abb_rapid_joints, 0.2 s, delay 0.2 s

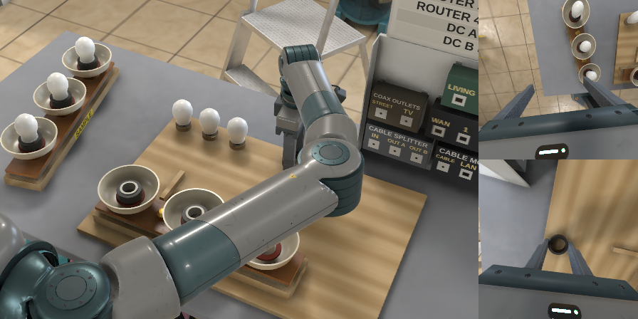R joints 90 33 -94 68 -89 86 -58, 745 -283 889, 0 0 -100, -100 -6 0, 49. L joints -28 135 37 90 129 -90 25, 564 410 1205, 0 0 -100, 0 -100 0, 128. Torso joints 664. Base. Camera -264 -633 1917, 65 31 -70, 43 -90 -1
T_ROB_R: MoveAbsJ [89.7,33.3,-94.3,68.1,-88.7,85.7,-58.5], vmax, fine, tool0;
T_ROB_R: g_MoveTo 48.8;
T_ROB_L: MoveAbsJ [-28.0,135.1,36.6,89.9,128.7,-89.6,24.9], vmax, fine, tool0;
T_ROB_L: g_MoveTo 128.0;
Set_torso [664.3];
Set_base [0.0,0.0,0.0];

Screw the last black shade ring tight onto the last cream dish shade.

T_ROB_R: MoveAbsJ [91.0,33.8,-93.8,69.0,-88.2,87.2,-68.0], vmax, fine, tool0;
T_ROB_R: g_MoveTo 34.9;
Set_base [0.1,-0.1,0.0];
